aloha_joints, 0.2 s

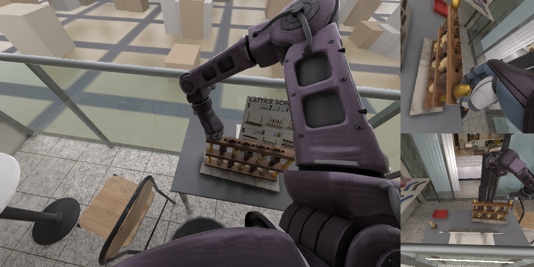R joints 113 22 -137 97 128 -81 -156, 414 -140 283, 6 4 -100, -89 -46 -8, 19, tips 12 23 104, 21 56 105, 4 54 105, -8 34 50, -18 33 45. Torso joints 812. Base. Head -15 54. Camera 121 -18 724, 56 -15 -81, -25 -97 0
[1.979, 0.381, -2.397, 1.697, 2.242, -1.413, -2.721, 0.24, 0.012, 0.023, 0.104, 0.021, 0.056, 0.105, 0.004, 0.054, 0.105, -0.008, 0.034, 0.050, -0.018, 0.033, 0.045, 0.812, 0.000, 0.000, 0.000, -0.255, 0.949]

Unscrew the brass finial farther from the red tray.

[2.006, 0.362, -2.415, 1.710, 2.232, -1.416, -2.783, 0.06, 0.015, 0.030, 0.102, 0.019, 0.050, 0.103, 0.005, 0.052, 0.104, -0.008, 0.035, 0.048, -0.018, 0.034, 0.044, 0.812, 0.000, 0.000, 0.000, -0.254, 0.949]
